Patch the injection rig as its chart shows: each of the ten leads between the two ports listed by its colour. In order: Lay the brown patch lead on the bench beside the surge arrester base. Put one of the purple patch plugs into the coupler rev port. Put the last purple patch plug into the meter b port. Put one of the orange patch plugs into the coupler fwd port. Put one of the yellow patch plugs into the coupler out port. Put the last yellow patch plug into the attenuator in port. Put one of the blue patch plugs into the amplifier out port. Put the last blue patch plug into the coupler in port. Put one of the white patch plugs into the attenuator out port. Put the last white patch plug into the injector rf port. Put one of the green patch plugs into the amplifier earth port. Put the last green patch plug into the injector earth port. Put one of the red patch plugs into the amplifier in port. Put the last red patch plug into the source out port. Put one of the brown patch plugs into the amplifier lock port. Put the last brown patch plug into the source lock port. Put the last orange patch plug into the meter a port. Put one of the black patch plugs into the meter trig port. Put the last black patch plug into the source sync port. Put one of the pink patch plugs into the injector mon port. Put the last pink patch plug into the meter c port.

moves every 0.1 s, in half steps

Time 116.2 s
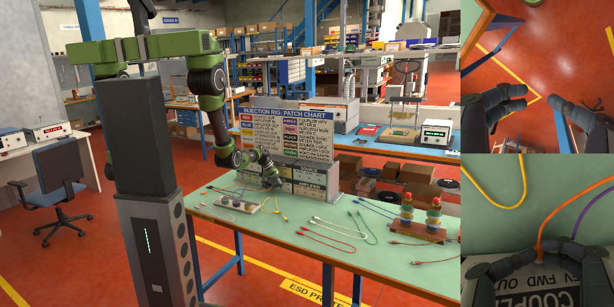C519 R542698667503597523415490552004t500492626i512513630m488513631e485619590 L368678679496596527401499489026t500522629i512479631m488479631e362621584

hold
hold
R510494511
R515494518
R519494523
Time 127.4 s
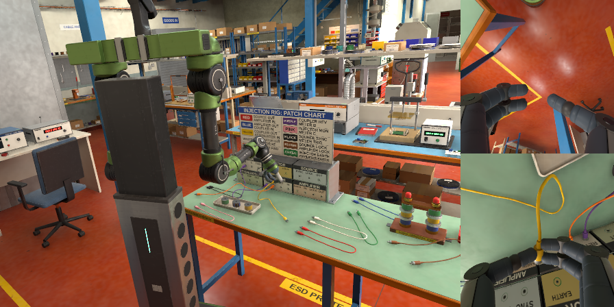C519 R542677636516595527435490576004t500491626i512512630m488512631e471623564 L368678679496596527401499489026t500522629i512479631m488479631e362621584

R513594595498438501500t500518486i500483489m500480487
R519590587500450500500
R524578570500468500500
R527564554
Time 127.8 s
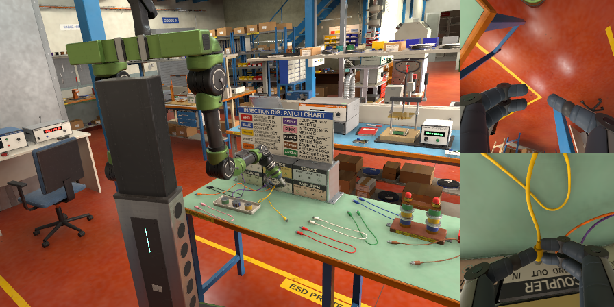C519 R544692651507596529415490552004t500491626i512512630m488512631e477623574 L368678679496596527401499489026t500522629i512479631m488479631e362621584

R525546536
R518532521
R510516511
R504506505t500515489i500486491m500483489
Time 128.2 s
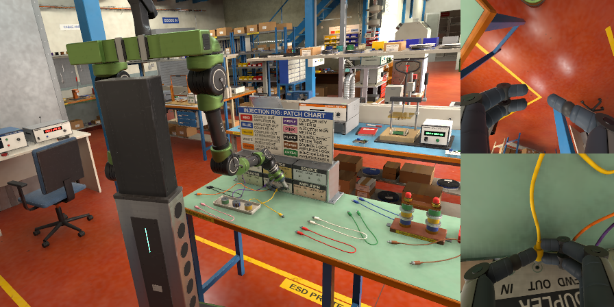C519 R548698656506595529414490550004t500491626i512512630m488512631e481622580 L368678679496596527401499489026t500522629i512479631m488479631e362621584

Rt500512492i500488493m500485491
hold
hold
hold
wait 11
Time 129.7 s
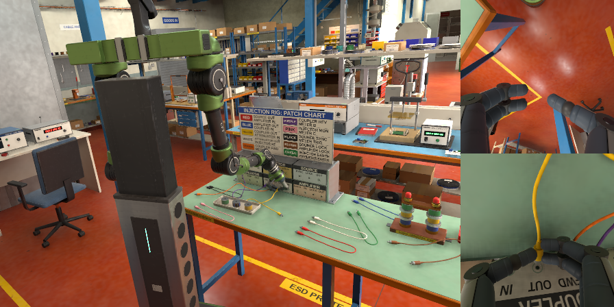C519 R548699656506595529414490550004t500491626i512512630m488512631e482622580 L368678679496596527401499489026t500522629i512479631m488479631e362621584

hold
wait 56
R501498502497502503500
R503498503493502504500
R507496508490502508500
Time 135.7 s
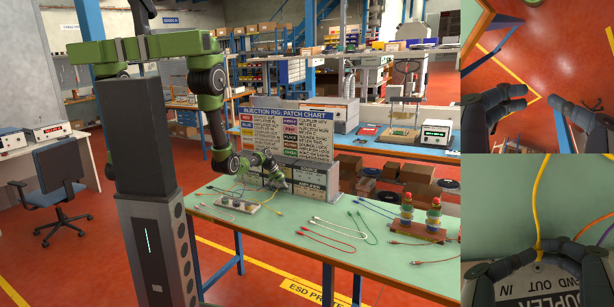C519 R548698656505596528415490551004t500491626i512512630m488512631e482621581 L368678679496596527401499489026t500522629i512479631m488479631e362621584

R508496510488500508500
R508496510
R508496510
R507498508
